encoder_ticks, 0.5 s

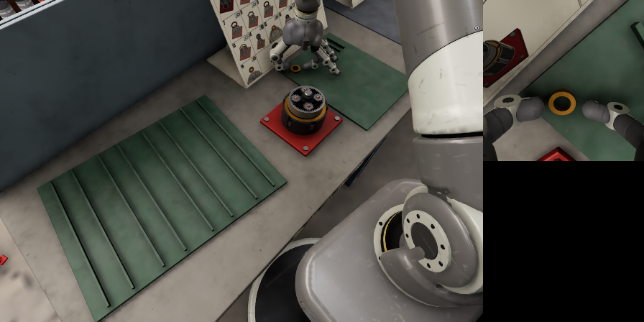R joints 25 52 -4 83 -9 52 82, 619 -296 16, 0 0 -100, -60 -80 0, 42, tips 0 -34 157, 30 125 157, 0 32 160, -30 123 158. Torso joints 813. Base. Camera 137 269 670, 41 -29 -86, -60 -80 -2
2333,2642,2001,2996,1941,2643,2981,42,0,-34,157,30,125,157,0,32,160,-30,123,158,813,0,0,2048

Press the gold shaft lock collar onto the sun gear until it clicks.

2333,2642,2001,2996,1942,2641,2982,17,0,-21,157,30,124,157,0,20,160,-30,125,157,813,0,0,2048
